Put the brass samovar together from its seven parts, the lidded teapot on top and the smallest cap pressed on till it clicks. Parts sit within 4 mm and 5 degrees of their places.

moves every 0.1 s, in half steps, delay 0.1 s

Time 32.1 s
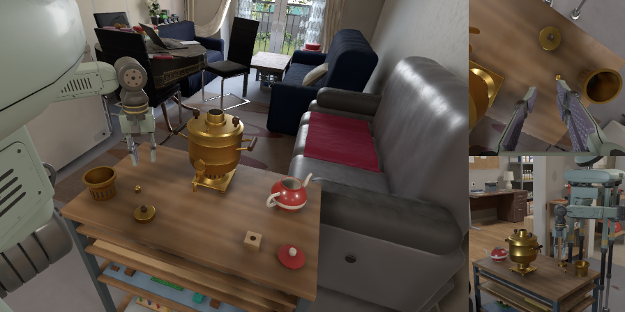C535 R432621405500600500402500480036e357565352

R468570496500504500500
R478546502500504500500
R491524502
hold
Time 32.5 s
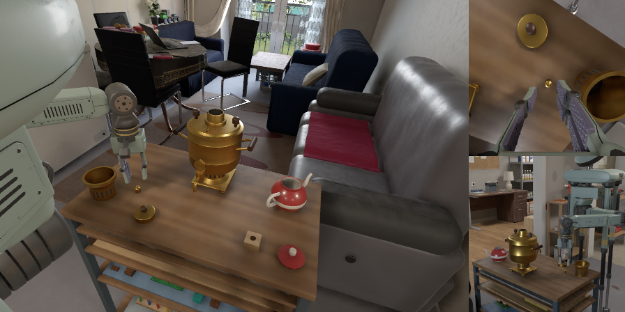C535 R426634404501600500401501484036e355571349

hold
hold
R497524500
R497546500
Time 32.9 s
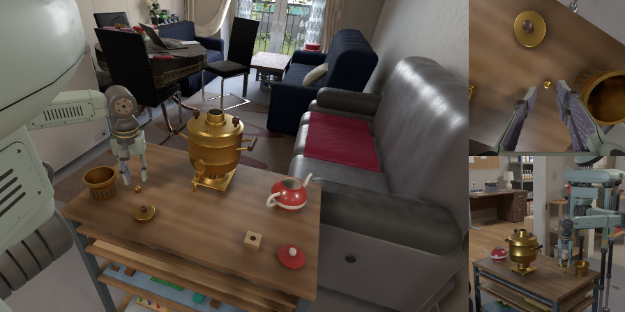C535 R426636404500600500401500484036e355571349

R499554498
R502546499
R500528500
R500510500
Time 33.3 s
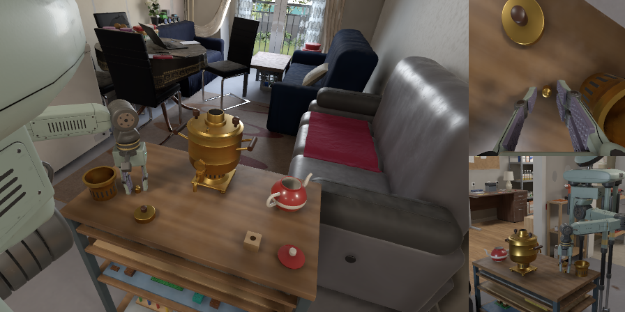C535 R426645404500600500401500484036e355576349

hold
R500498500500500500472
hold
R500500500
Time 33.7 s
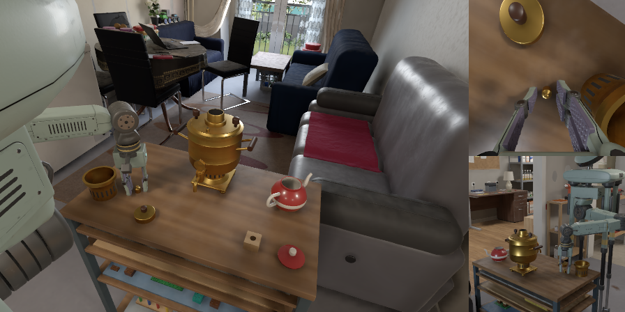C535 R426645404500600500401500484030e355576349

hold
hold
hold
hold
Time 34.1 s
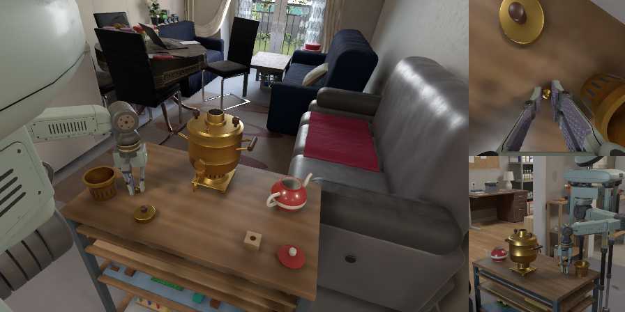C535 R426645404500600500401500484016e355576349

hold
R509476498
R519450495
R535422489501504502500
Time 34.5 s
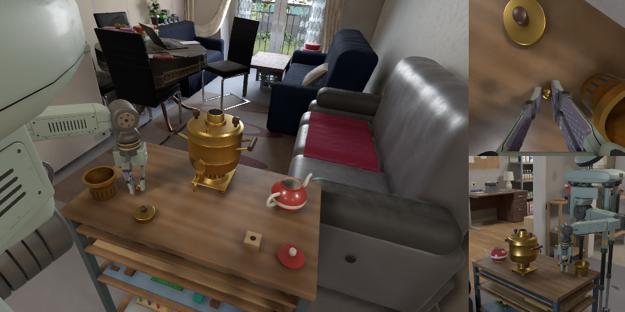C535 R428640403500600500401500484016e355573349

R547410484500508500500
R555402485500510500500
R559402487498510501500
R564402489498510501500
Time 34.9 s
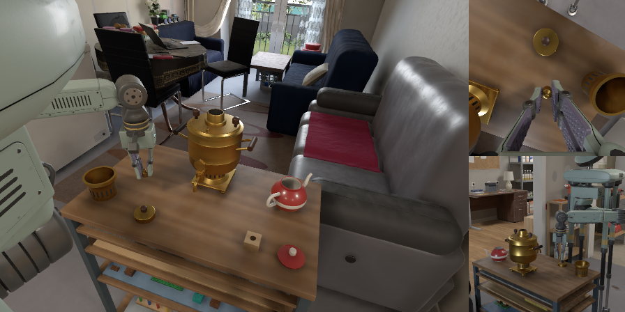C535 R439620400500600501400500490016e360562355

R568406490499510498500
R571406495499510498500
R572410499500512500500
R575416505500510500500
